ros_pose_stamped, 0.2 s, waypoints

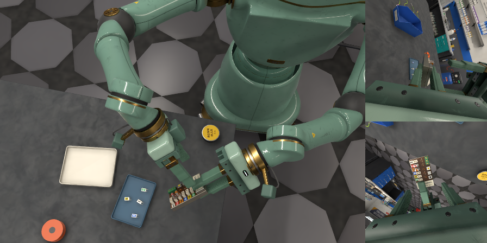R 672 -241 1018, 34 57 -75, -79 -25 -55, 76. L 703 -204 982, 50 -79 -36, -36 -56 74, 19. Camera 879 -215 1747, -40 -6 -92, -15 99 0
right_pose: {position: {x: 0.6723, y: -0.2410, z: 1.0179}, orientation: {x: -0.792, y: 0.498, z: 0.006, w: 0.354}}
right_gripper: {position: 0.0760}
left_pose: {position: {x: 0.7026, y: -0.2044, z: 0.9818}, orientation: {x: 0.823, y: -0.033, z: 0.324, w: 0.466}}
left_gripper: {position: 0.0191}

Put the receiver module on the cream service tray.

right_pose: {position: {x: 0.6721, y: -0.2409, z: 1.0181}, orientation: {x: -0.791, y: 0.498, z: 0.007, w: 0.354}}
left_pose: {position: {x: 0.7023, y: -0.2044, z: 0.9822}, orientation: {x: 0.822, y: -0.035, z: 0.327, w: 0.465}}
left_gripper: {position: 0.0000}
